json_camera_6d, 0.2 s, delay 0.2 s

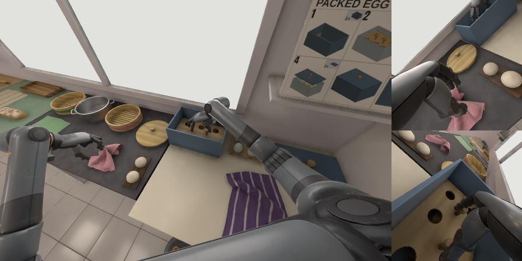R 24 -8 793, 5 64 77, -96 -19 22, 96, tips 17 -16 120, 28 95 127, 6 118 121, -18 102 121. L -460 97 587, 1 68 74, -47 65 -59, 44, tips 16 -16 124, 26 -77 125, 6 -77 124, -13 -40 67. Base. Camera 1456, 0 -67 -74
{"right": {"position": [0.024, -0.008, 0.793], "rotation": [-0.287, 0.743, -0.605, -0.957, -0.190, 0.220], "gripper": 0.096, "thumb": [0.017, -0.016, 0.120], "index": [0.028, 0.095, 0.127], "middle": [0.006, 0.118, 0.121], "ring": [-0.018, 0.102, 0.121]}, "left": {"position": [-0.460, 0.097, 0.587], "rotation": [0.881, 0.346, -0.324, -0.474, 0.651, -0.593], "gripper": 0.044, "thumb": [0.016, -0.016, 0.124], "index": [0.026, -0.077, 0.125], "middle": [0.006, -0.077, 0.124], "ring": [-0.013, -0.040, 0.067]}, "base": [0.000, 0.000, 0.000]}

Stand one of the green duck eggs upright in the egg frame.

{"right": {"position": [0.025, -0.030, 0.766], "rotation": [-0.287, 0.743, -0.604, -0.957, -0.189, 0.221], "gripper": 0.096, "thumb": [0.017, -0.022, 0.117], "index": [0.030, 0.115, 0.118], "middle": [0.006, 0.118, 0.119], "ring": [-0.019, 0.116, 0.116]}, "left": {"position": [-0.460, 0.097, 0.587], "rotation": [0.881, 0.346, -0.324, -0.474, 0.651, -0.593], "gripper": 0.044, "thumb": [0.016, -0.016, 0.124], "index": [0.026, -0.077, 0.125], "middle": [0.006, -0.077, 0.125], "ring": [-0.013, -0.040, 0.067]}, "base": [0.000, 0.000, 0.000]}
